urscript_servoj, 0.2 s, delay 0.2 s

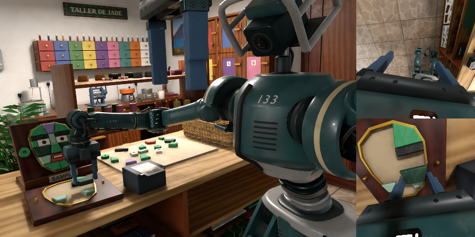R joints 61 55 -50 79 -109 101 93, 511 -412 66, 0 0 -100, -97 -22 0, 58. L joints -28 141 58 82 134 -109 37, 409 252 423, 0 0 -100, 0 -100 0, 110. Torso joints 378. Base. Camera 528 572 438, -35 -92 -19, -93 36 -5
servoj([1.0682, 0.9641, -0.8806, 1.3734, -1.9001, 1.7668, 1.6251]) # right
rq_move(122) # right
servoj([-0.4814, 2.4671, 1.0162, 1.4308, 2.3322, -1.8972, 0.6473]) # left
rq_move(0) # left
set_torso([0.378])
set_base([0.000, 0.000, 0.0000])

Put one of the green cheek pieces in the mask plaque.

servoj([1.0547, 0.9669, -0.8826, 1.3774, -1.9025, 1.7505, 1.6264]) # right
rq_move(145) # right
